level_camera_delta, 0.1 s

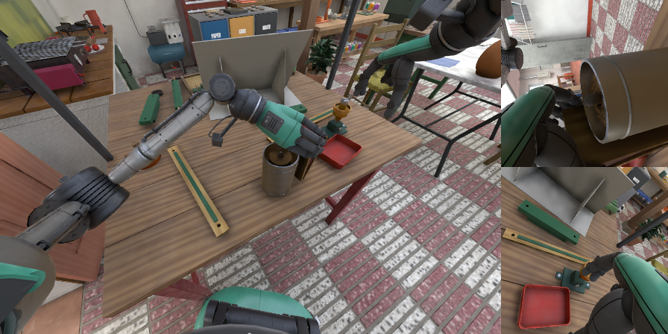R 283 211 374, 2 100 -1, -20 1 98, 85, tips 15 -3 125, 24 97 126, 7 97 125, -10 41 66, -21 39 60. L 120 290 323, 68 60 42, -53 1 85, 75, tips 15 -3 124, 21 -94 125, 4 -91 125, -12 -91 122, -27 -88 110. Base. Head 9 40. Camera 426, -2 77 64, 100 3 0

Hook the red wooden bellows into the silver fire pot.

R500500500500500500501t500500500i500501500m500500500r500500500l500500500 L500505500500500500485t500469498i500520500m500511499r500505499 B500500500 E500499
